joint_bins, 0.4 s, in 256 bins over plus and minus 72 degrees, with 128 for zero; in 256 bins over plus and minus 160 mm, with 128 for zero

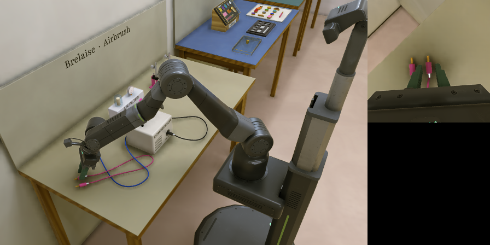R joints -40 53 66 9 37 -17, 619 411 29, 26 33 -91, 78 -62 -1, 28. Torso joints 432. Base. Camera -162 957 998, 38 -67 -63, -87 -50 1

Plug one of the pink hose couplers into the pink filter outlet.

128 130 128 127 126 129 66 128 128 128 128
